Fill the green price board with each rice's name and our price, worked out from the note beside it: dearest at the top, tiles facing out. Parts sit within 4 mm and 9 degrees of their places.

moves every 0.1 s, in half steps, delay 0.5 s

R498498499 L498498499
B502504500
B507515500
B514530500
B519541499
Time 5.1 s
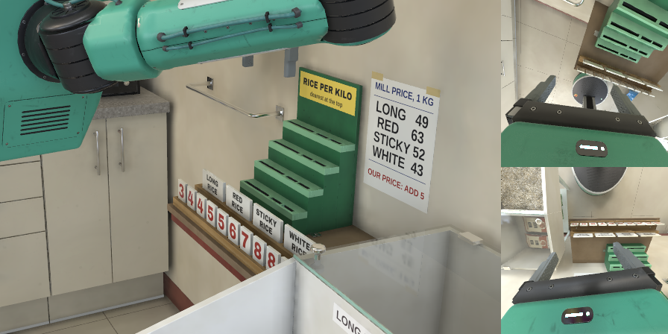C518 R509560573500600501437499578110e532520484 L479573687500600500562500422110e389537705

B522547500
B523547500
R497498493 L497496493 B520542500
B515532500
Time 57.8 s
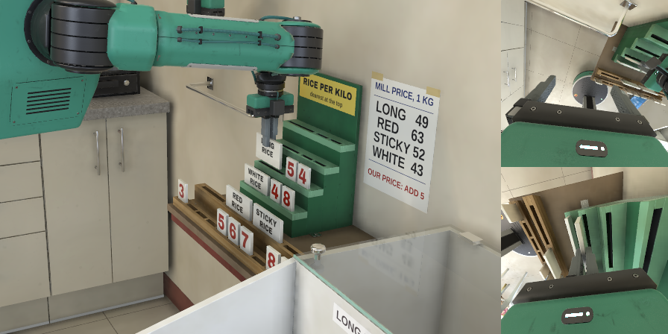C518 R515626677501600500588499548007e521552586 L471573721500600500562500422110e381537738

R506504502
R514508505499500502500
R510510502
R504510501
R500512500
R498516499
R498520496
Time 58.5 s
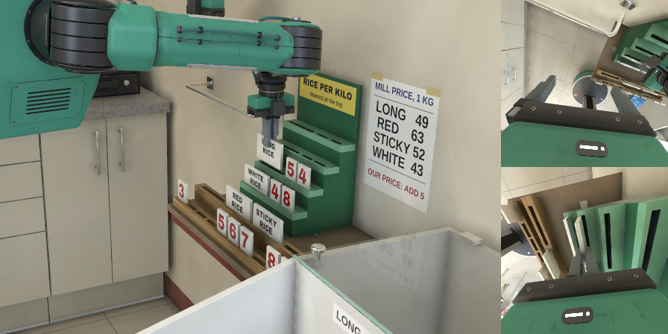C518 R516627678500600500588500548007e521552586 L471573721500600500562500422110e381537738

R498520496
R498512496
R498502496500500500500
hold
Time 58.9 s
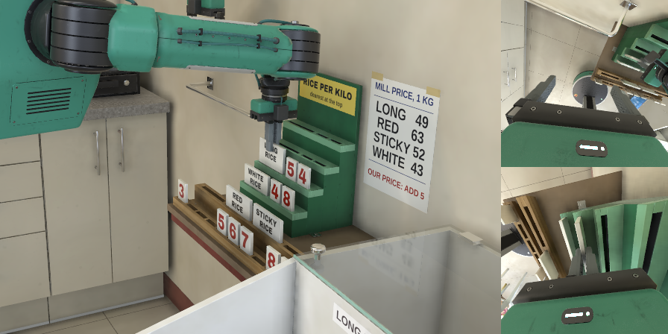C518 R517630679500600500588500548007e520554588 L471573721500600500562500422110e381537738

hold
R500500497500500500517
hold
hold
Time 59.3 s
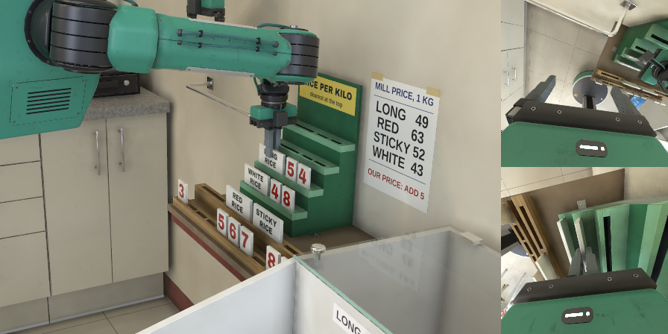C518 R517634679500600500588500548007e520556588 L471573721500600500562500422110e381537738

hold
R500482497e499488504
R500454497
R495446479
R487462449
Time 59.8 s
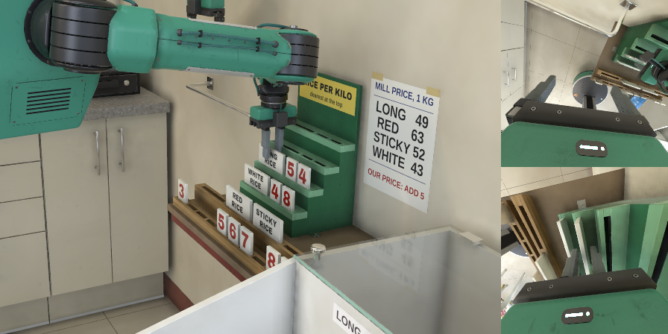C518 R517634679500600500588500548024e520556588 L471573721500600500562500422110e381537738

R483484423
R484502408
R480516403
R478522402
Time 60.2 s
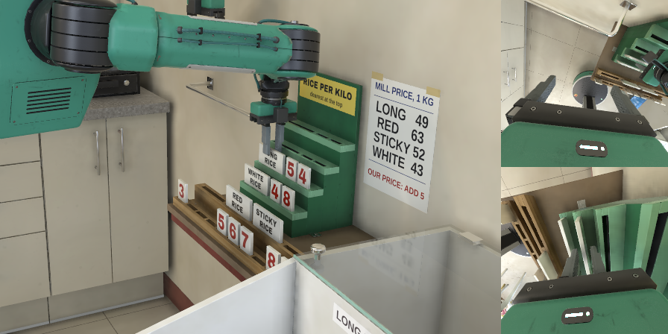C518 R517630679500600500588500548024e520553588 L471573721500600500562500422110e381537738

R479524405
R479526405
R479530405
R480530406e504506427
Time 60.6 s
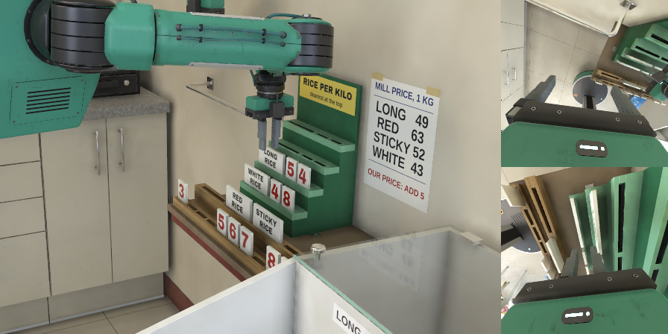C518 R514625664501600500588499548024e526550574 L471573721500600500562500422110e381537738

R480530406e500506430
R481530409e498510423
R482534407e494512425
R483536405e490512427
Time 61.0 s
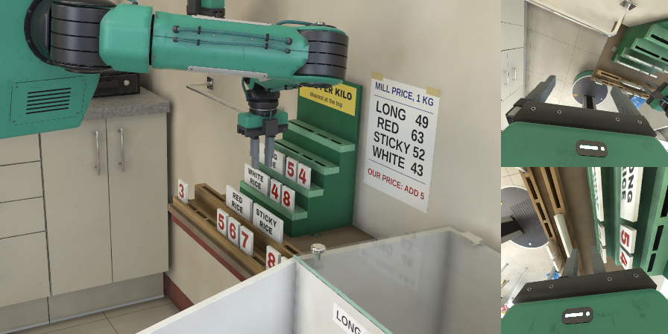C518 R509631643501600500588499548024e530551555 L471573721500600500562500422110e381537738

R485532416e489510429
R487530428e488508440
R492522448
R497514469500500500500
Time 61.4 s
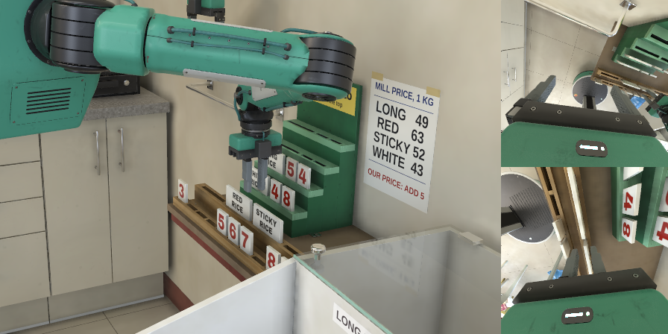C518 R506638623501600500588499548024e530553538 L471573721500600500562500422110e381537738

R498506486
R498500496
hold
hold
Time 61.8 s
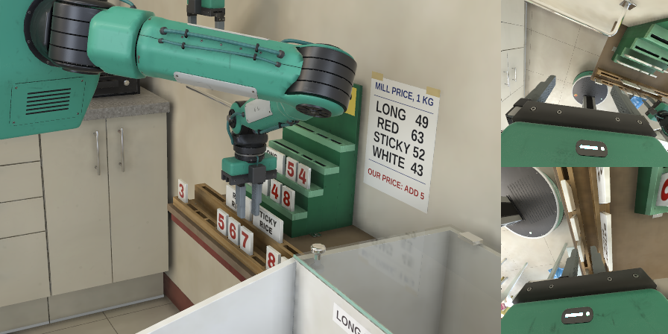C518 R503646604501600500588499548024e527555522 L471573721500600500562500422110e381537738

hold
hold
R499498502
hold
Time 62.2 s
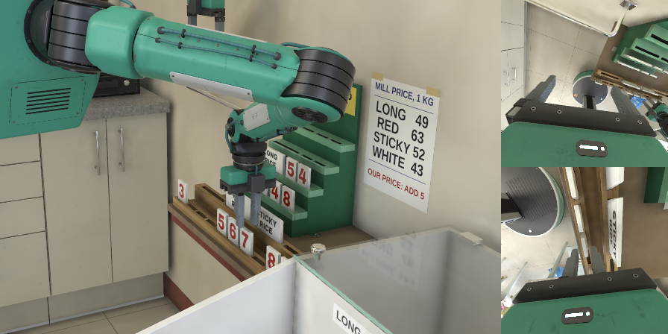C518 R502648600501600500588500548024e526556518 L471573721500600500562500422110e381537738

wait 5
R496514499
R496530499
R497532500
R497528500
R498518499
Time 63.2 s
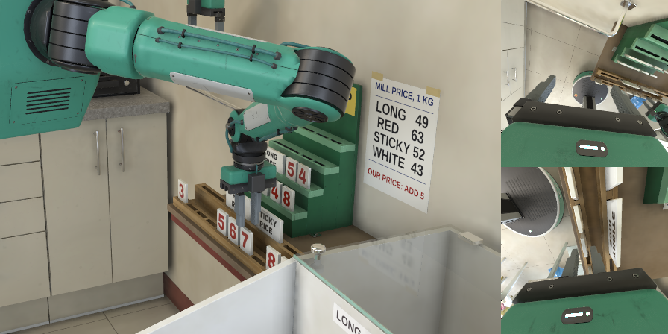C518 R503648600501600500588499548024e526556519 L471573721500600500562500422110e381537738

R497508498
R497502498
hold
R498498499500500500482
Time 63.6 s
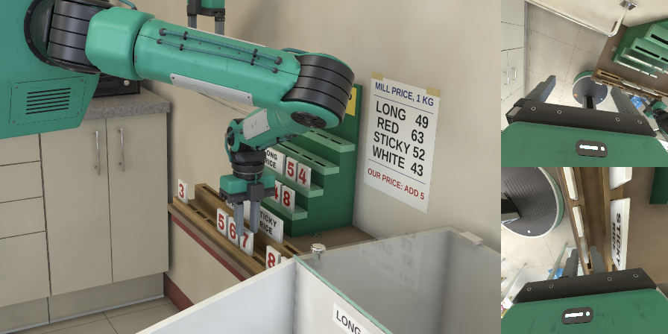C518 R502654600501600500588500548024e526558520 L471573721500600500562500422110e381537738

hold
hold
hold
hold
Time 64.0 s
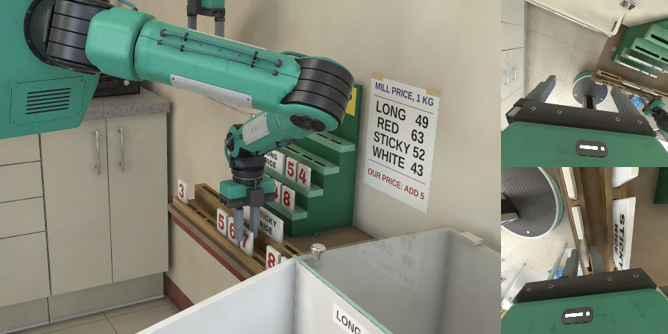C518 R502656600501600500588499548024e526560521 L471573721500600500562500422110e381537738

hold
R498484499
R498464499
R497442500e503470492
R500424503e503462492
R508418510e503464492
